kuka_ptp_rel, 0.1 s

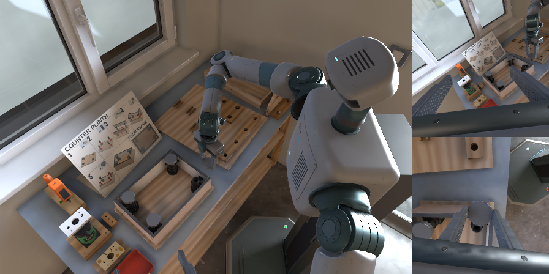R joints 60 49 -84 136 -116 92 -139, 396 -207 161, 0 0 -100, -70 71 0, 54. L joints 26 58 16 122 -69 81 -31, 505 321 546, 44 -80 -41, -90 -38 -21, 128. Torso joints 835. Base. Camera 383 482 1205, 2 -62 -78, -100 -4 0

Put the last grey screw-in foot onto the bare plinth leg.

R: PTP_REL {A1 0.49, A2 -1.84, A3 0.14, A4 -1.93, A5 0.40, A6 0.22, A7 -0.17}
R: GRIP(43.7)
